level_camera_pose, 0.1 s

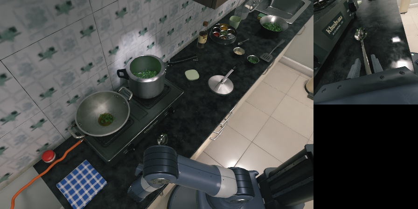R -14 1049 378, 29 57 77, 93 0 -36, 34. Camera 1873, 0 82 58, 100 0 0
R496762345529557577593500464034

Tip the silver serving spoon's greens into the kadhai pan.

hold
